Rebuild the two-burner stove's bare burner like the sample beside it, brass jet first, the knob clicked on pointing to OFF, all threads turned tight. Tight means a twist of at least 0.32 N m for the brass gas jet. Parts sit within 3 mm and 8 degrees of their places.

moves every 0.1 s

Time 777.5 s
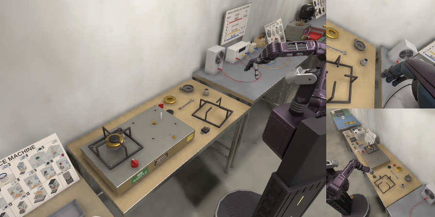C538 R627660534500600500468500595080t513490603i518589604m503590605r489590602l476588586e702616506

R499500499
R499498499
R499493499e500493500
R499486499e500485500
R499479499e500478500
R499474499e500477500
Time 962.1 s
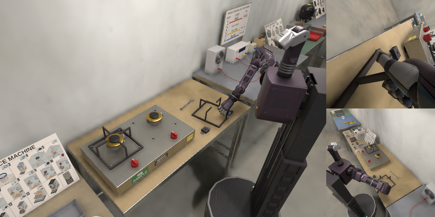C538 R606752557473594520438499421000t555579567i519542560m504542562r490541565l474552574e661655588

Ri500501500m499500500r500500499
Ri500500499m500500499r500500499l500498498
Ri500500499m501500499r500500499l500497498
Ri500500499m501500498r500500498l500497498
Ri500500498l500497498
Rm500500498r500499498
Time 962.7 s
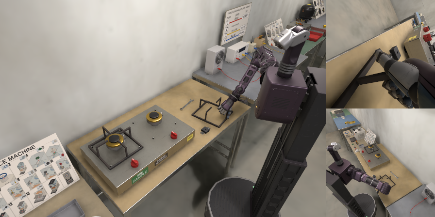C538 R606752557473594520438499421000t555579567i519543560m505543563r490540564l475549572e661655588

Ri500500498m500500498r500499498l500498498
Ri500500498m500500498
Ri500500498m500500498r500499498
Ri500500498m500500498
Ri500500498m500500498r500499498
Rr500500498
Ri500500498m500500497r500500498
Rr500500498
Rr500500498
Ri500500498m500500497r500500498
R497499501r500500498
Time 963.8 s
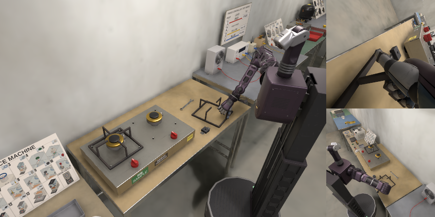C538 R606752557473594520438499421000t555579567i519542555m505541560r490538559l475548571e661655588

R497496500r500500498
R496491500m500500498r500500498
R494486499i501500498m500500498r500500498
R491481498m500500498r500500498
R487481497i500500498m500500498r500500498
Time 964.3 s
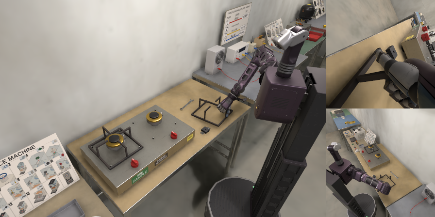C538 R605749558474594520438500422000t555580567i519541553m505540557r490538556l476548573e663653587

R484482495502501501500m500500498e501495500
R482479494i500500498m500500498r500500498
R482477493502500503500m500500498
R473469492502500503500i500500498m500500498
R463468490m500500498r500500498
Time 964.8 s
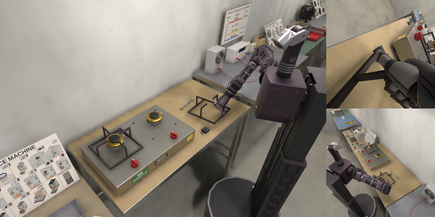C538 R598742556474594521437500422000t555580567i519541551m505540554r490537555l477549573e662652588

R459469489502500503500m500500498e488506502
R459469488502501503500i500500498m500500498r500500498e486508501
R461471486e483511501
R462471484m500501498e479512501
R462471482502501503500i500501498
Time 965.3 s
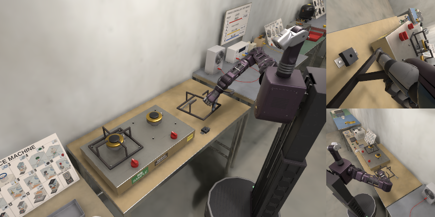C538 R576728550475594522436501423000t555580567i519540549m505540551r490537555l477548573e652658589

R461471481502502504500m500501498
R462471480r500500498
R463472480i500501498m500501498
R464472479502501503500
R465472478502502503500m500501498
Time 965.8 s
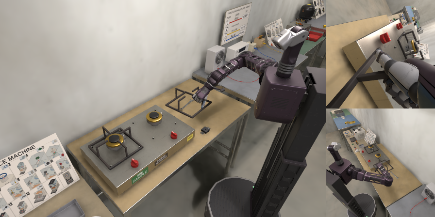C538 R556716540474594523434500425000t555580567i519539548m505539549r490537554l477548573e634664588

R465472476
R465473476502501504500m500501498
R465475475502502504500
R464476475m500501498
R463479473502502503500
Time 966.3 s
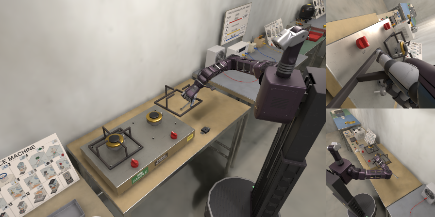C538 R540706531474593524432500427000t555580567i519539548m505539548r490537554l477548573e613666581

R463483473m500501498
R463488472503502503500r500500498l498498497
R462492472m500501498
R462496472502502504500
R462499472502502504500
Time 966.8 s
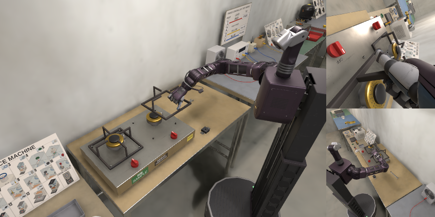C538 R518701517474593526430500429000t555580567i519539548m505538547r490537554l477548573e593667568

R463502473m499501498e470499468
R466505475503501503500
R473510481503501504500m500501498
R482514486l498498497
R491519492
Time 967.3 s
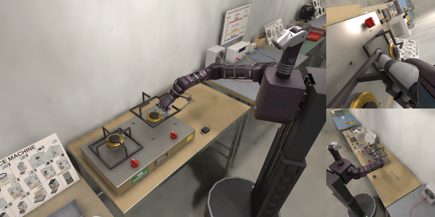C538 R502707506474593527428500431000t555580567i519539548m504538546r490537554l477548573e581668554

R497521496m500501498
R500518498
R501512499
R502505499m500501498
R502501498
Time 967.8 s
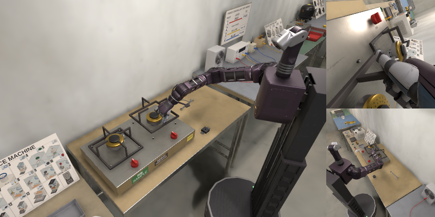C538 R500715506473592527428500431000t555580567i519539548m504538546r490537554l477547573e581673551

hold
hold
hold
Rr500500498
R502496499503501502500
R503495500
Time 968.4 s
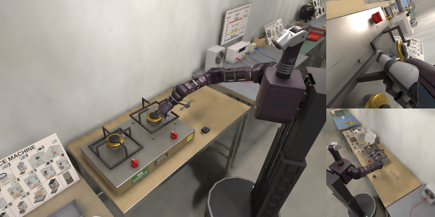C538 R501716506473592528428500431000t555580567i519539548m504538546r490537554l477547573e581674551

R503494499
Rl498498496
hold
hold
R501498498501499503500
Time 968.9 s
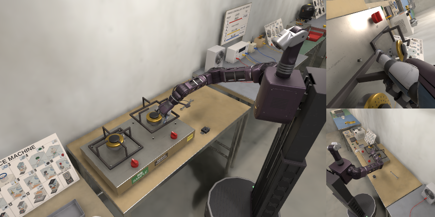C538 R501716506473592528427500431000t555580567i519539548m504538546r490537554l477547573e581673551

R502500498501498503500
R502503499501497503500
R502506499501496504500
R502511499501497504500
R502514498501498503500
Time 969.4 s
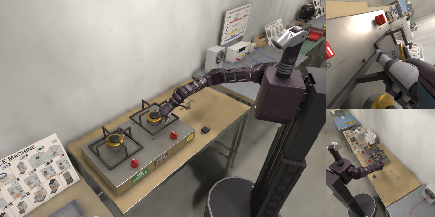C538 R501721506470592525431497428000t555580567i519539548m504538546r490537554l477547573e583676552

R502515498
R501514498
R501512498
R501508498
R502506499
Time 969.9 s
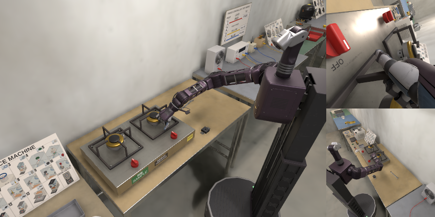C538 R501729506470592525431497427000t555580567i519539548m504538546r490537554l477547573e584680550

R502504499
hold
R501498498
hold
hold
R500500499500500500500i500499501m500499502r500500501l499499498
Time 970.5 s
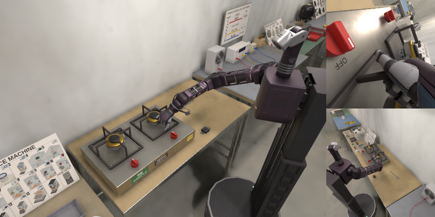C538 R501730506470592524431497427000t555580567i519539548m504538546r490537554l477547573e584681550

Ri500501517m500500520r500504517l498503501
Ri500517536m500516540r499520531l498507503
Ri500525535m500531542r499526530l497509503
Rr499523517l497508502
Ri501513507m500517508l498506501
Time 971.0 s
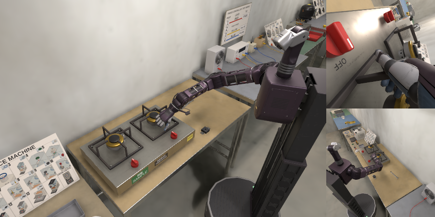C538 R501730506469592524432496427000t555580567i519561586m504564592r489561588l474557576e584681550

R501501499t498501499i501508502m500509502r500507502l499502501
hold
Rl500499500
Rt499501500
Rt498501500
Rt499501500
Rt500501500
hold
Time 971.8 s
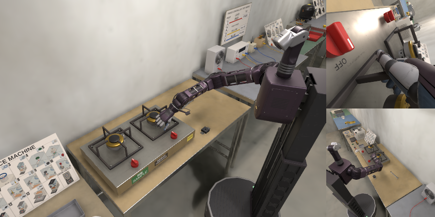C538 R501730506469592524431496427000t554581567i520567588m504570593r489566589l473557577e584681550

hold
Rt499500500
Rt499500500
hold
Rt498501500
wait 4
R500500499t500500501
hold
hold
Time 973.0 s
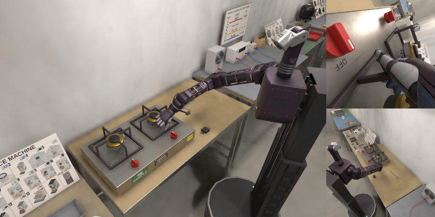C538 R502730506469592525432496427000t556580568i520567588m504570593r489566589l473557577e584681550

R500499500
R500496500t499500500
R499490500
R499481500t498500499
R500473499
R501466499t498501499
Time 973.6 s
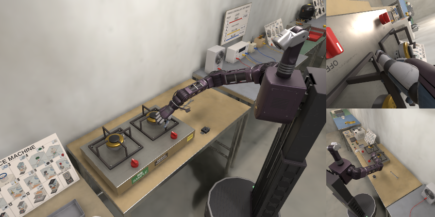C538 R501724506469592525431497427000t553580567i520567588m504570593r489566589l473557577e584678551

R502462498t500501500e496479508
R505459499499500499500t501500500
R511460500498500496500
R518462501495500493500
R526466501493500491500
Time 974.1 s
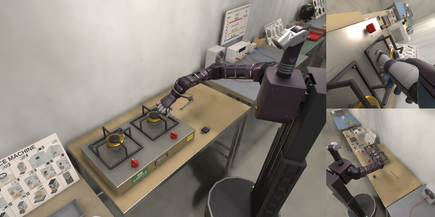C538 R505705506473594522431497427000t554580567i520567588m504570593r489566589l473557577e583668557

R534469502491500488500
R538474503490500486500
R539475503489500486500
R534479502491500488500
R528483501493500490500
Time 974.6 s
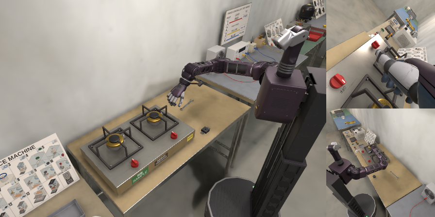C538 R522692507491599507431499428000t554580567i520567588m504570593r489566589l473557577e589663566

R519489500495500493500
R510494499497500495500
R504498499
R502499499499500499500
hold
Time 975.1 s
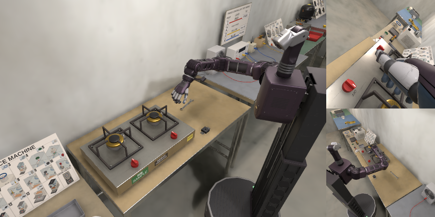C538 R528688507500600500431500428000t554580567i520567588m504570593r489566589l473557577e591662568

hold
R500500498
R500500498
hold
hold
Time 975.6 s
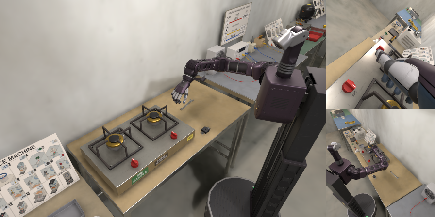C538 R528688507500600500431500428000t554580567i520567588m504570593r489566589l473557577e591662568

hold
hold
hold
hold
hold
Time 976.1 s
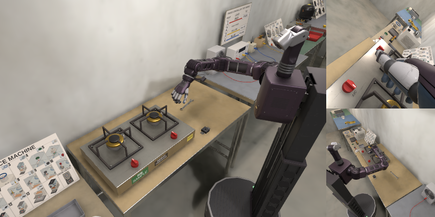C538 R529688507500600500431500428000t554580567i520567588m504570593r489566589l473557577e591662568

hold
hold
hold
hold
hold
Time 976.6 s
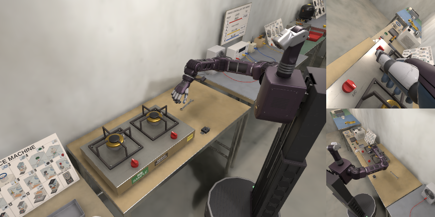C538 R529688507500600500431500428000t554580567i520567588m504570593r489566589l473557577e591662568

done
